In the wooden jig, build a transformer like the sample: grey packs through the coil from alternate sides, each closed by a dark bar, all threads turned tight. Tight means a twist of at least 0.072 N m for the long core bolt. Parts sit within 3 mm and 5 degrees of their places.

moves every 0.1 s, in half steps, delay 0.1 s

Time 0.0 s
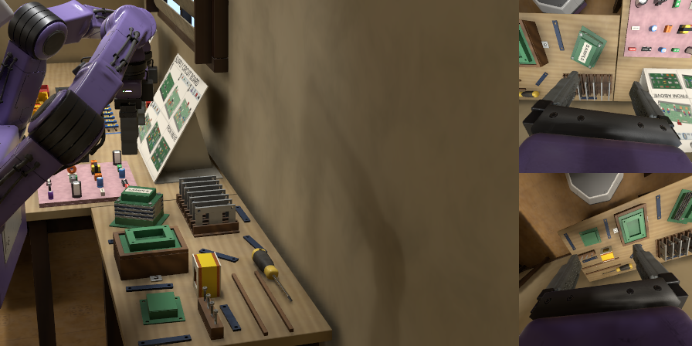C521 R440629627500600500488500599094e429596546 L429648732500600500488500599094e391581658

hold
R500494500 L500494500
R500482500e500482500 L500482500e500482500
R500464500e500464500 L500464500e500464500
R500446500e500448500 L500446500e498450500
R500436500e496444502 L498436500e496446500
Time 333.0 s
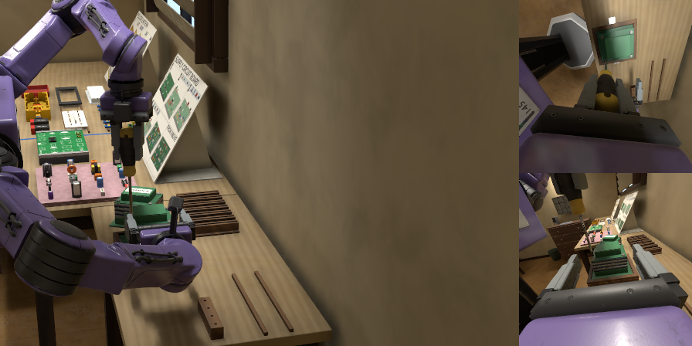C521 R450669633472500596596500528094e429633513 L435643646500600500599500513031e396577719

L500498500500358498500e451444460
L500498500500358500500
L500500500500358500500
L502498500500360500500e448452445
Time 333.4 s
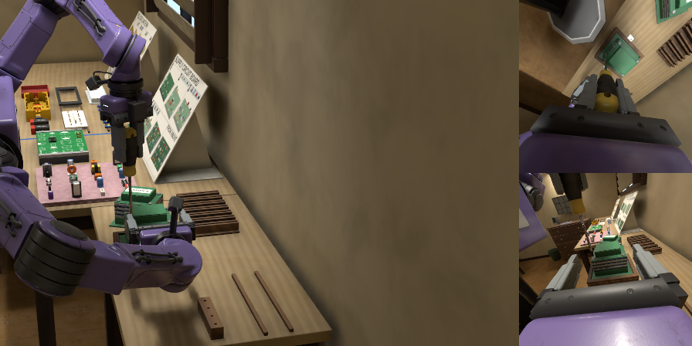C521 R450669633472500596596500528094e429633513 L435643646500600500554500584031e387567711

L502498502500360500500e454460448
L502500502500358500500e471476467
L502504502500366500500e475482470
L500510502500406498500
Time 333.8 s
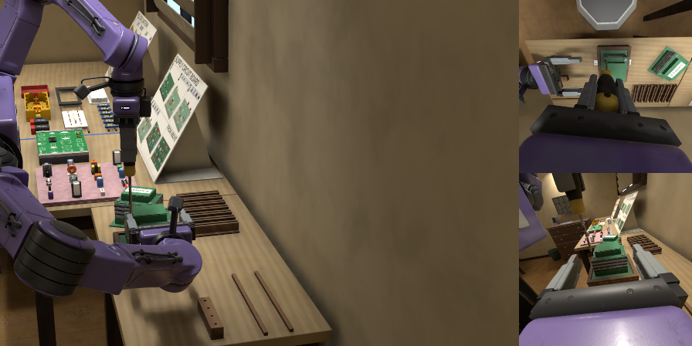C521 R450669633472500596596500528094e429633513 L436643646500600500472500596031e381562704

L500512500
L498510500
L498506500500502500500
L500504502500522502500
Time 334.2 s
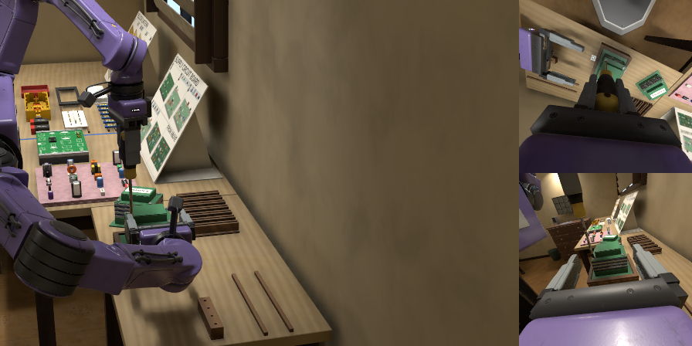C521 R450669633472500596596500527094e429633513 L436644646501600500453501588031e379561701

L500504502500550502500
L500504500502586502500e537524539
L498504500502614500500
L498504502502630502500e553544557
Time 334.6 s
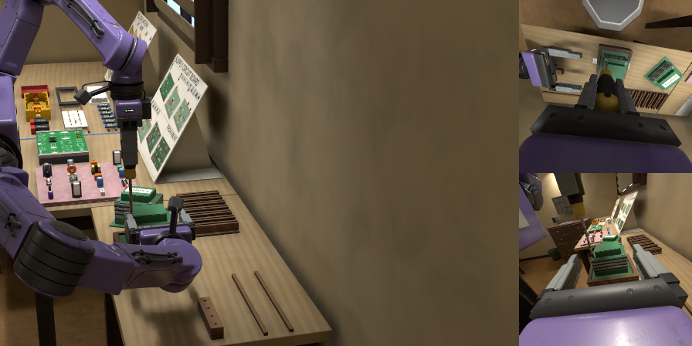C521 R450669633473500596596500527094e429633513 L436644646501600500494500600031e384564707

L498504502500636502500
L500504504500638502500e554556553
L500504504500638502500
L500504502502638500500e551562540
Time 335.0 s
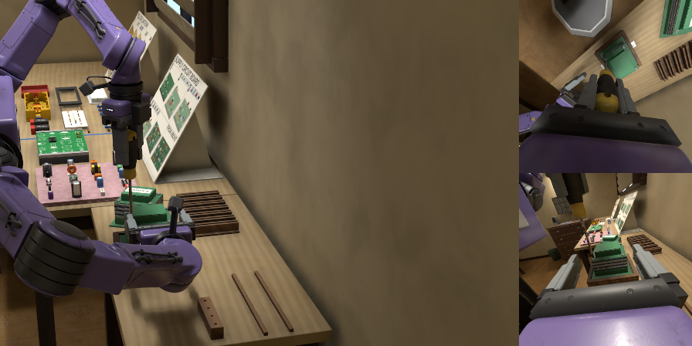C521 R450669633473500596596500527094e429633513 L436644646500600500569500573031e392573716

L500504502502638500500
L500504502502638500500e547566532
L500504504500638500500
L500504504500638500500e542568526
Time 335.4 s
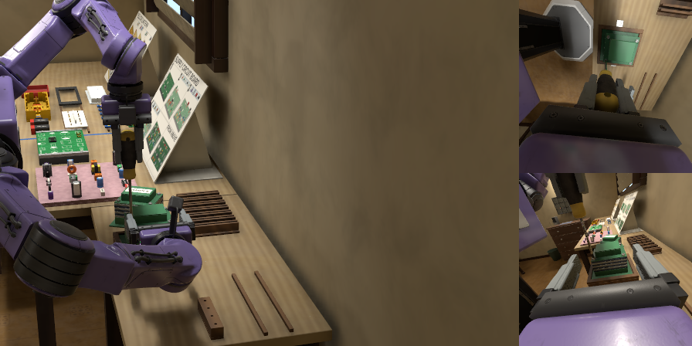C521 R450669633473500596596500527094e429633513 L435644646500600500600500499031e400583722

L500504504500638500500
L500504504500638500500e539570515
L502504502500638500500
L502504502500638500500e536572507
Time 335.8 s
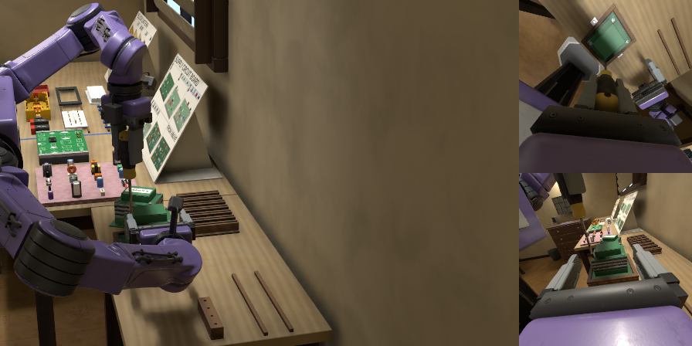C521 R450669633473500596596500527094e429633513 L435644646500600500567500426031e406594725

L502504502500638500500
L500504502500638500500e532576501
L502504504500638500500
L502504504500638500500e529576490
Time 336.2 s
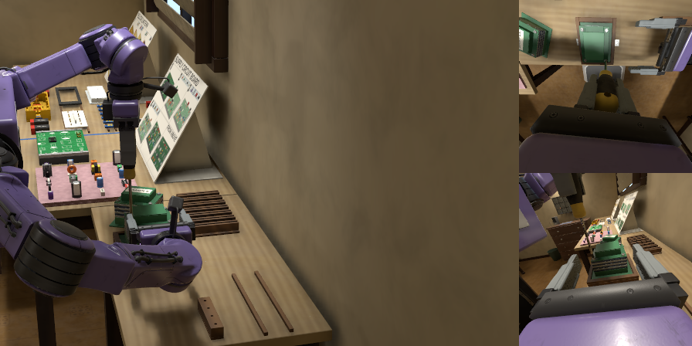C521 R450669633473500596596500527094e429633513 L435644646501600500490500400031e412606725

L502504502500638500500
L502504502500638500500
L502504502500630500500
L502504502500592500500e509530491
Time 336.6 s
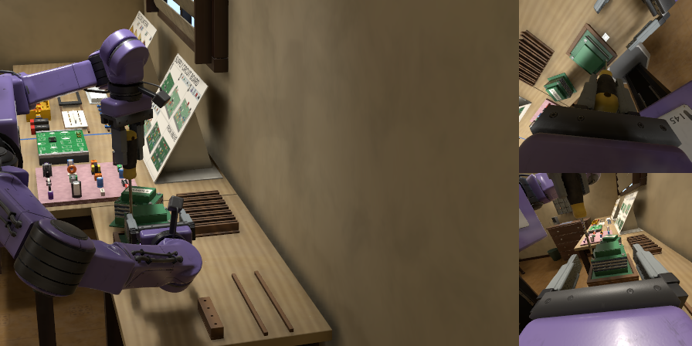C521 R450669633473500596596500527094e429633513 L436644646500600500421500439031e415617723

L502504500500550500500
hold
hold
hold
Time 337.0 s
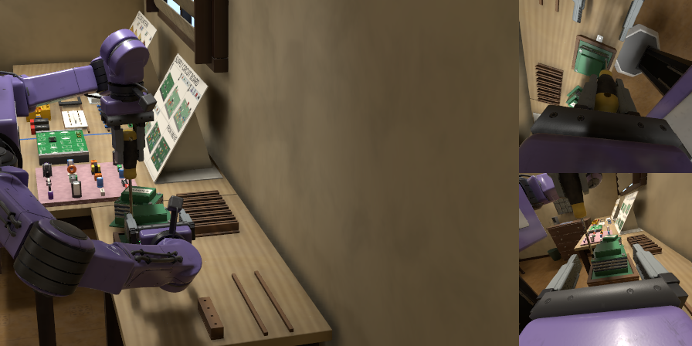C521 R450669633472500596596500528094e429633513 L436644646500600500410500457031e416618723

L500496502
L500488502500492500500
L500488502500452500500
L498490500500406500500
L498496500500372500500e479440514
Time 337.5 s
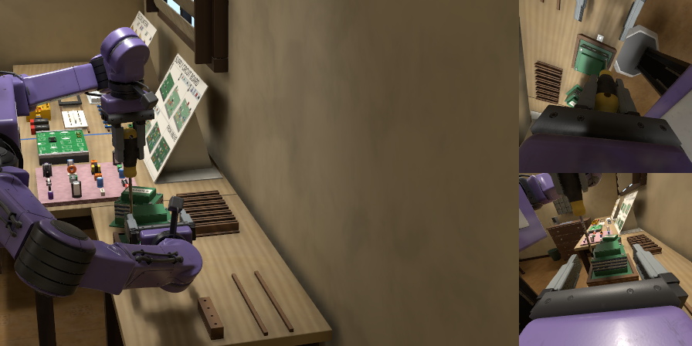C521 R450669633472500596596500528094e429633513 L436643647500600500417500444031e414613724

L500498500500362500500
L500498500500360500500
L500498500500358498500e469430505
L498498500500358498500
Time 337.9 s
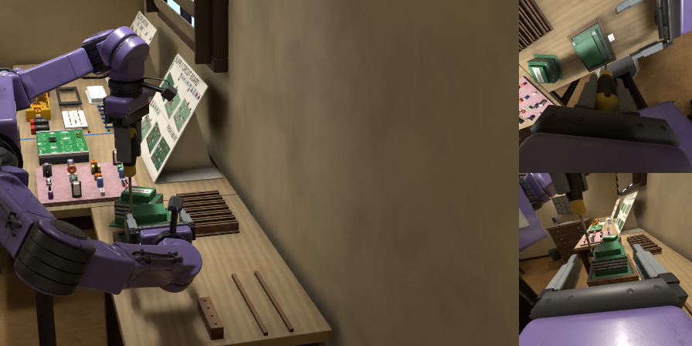C521 R450669633472500596596500528094e429633513 L436643646500600501486500401031e410601725

L498498500500358498500
L500498500498358500500e462432493
L500498498498358500500
L500498498500360500500e463438483
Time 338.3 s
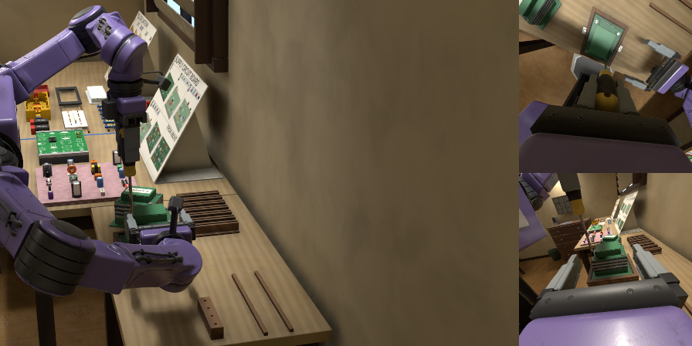C521 R450669633472500596596500528094e429633513 L435643646500600500567500426031e403589724

L500498500500360500500
L500498500500358500500e458438474
L500500500500358500500
L500500500500358500500e455442464
